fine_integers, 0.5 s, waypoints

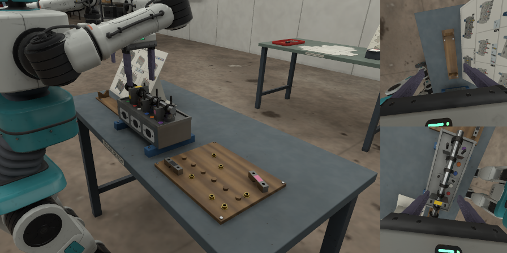R 433 -5 202, 0 0 -100, -100 -1 0, 91. L 443 325 214, 0 0 -100, 99 -15 0, 128. Base. Camera -178 -865 504, 65 63 -43, 70 -71 1
43341,-535,20226,-22304,22075,-45,9092,44286,32472,21436,23845,20412,14,12786,0,0,0

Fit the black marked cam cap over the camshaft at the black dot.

37115,-17021,20186,-28030,14346,-66,9092,44284,32448,21453,23856,20425,11,12786,0,-1,0
